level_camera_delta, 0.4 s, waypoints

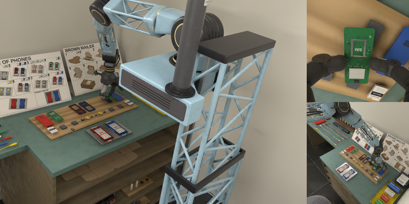R -148 973 1752, 1 100 3, 39 -3 92, 34, tips 0 -30 158, 30 119 161, 0 27 160, -30 120 161. Camera 1022, 7 49 87, 99 -13 0

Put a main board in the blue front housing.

R519488432499425500498t500500500i500498501m500498500r500497501
